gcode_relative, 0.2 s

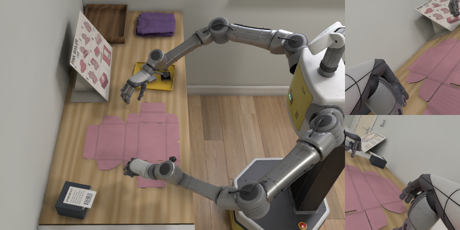R 833 -200 863, 25 34 -91, 72 56 41, 64, tips 12 11 134, 25 91 136, 6 91 135, -11 92 131. L 829 201 832, 36 -16 -92, -84 38 -39, 0, tips 22 -48 87, 19 -51 134, 7 -47 81, -11 -44 71. Base. Camera 727 1114 2292, -4 -65 -76, -100 3 3

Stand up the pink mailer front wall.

T1 G91 G1 X13.6 Y30.2 Z-9.0 A-4.1 B-1.4 C3.5 S64.9
T2 G91 G1 X0.3 Y0.9 Z-0.5
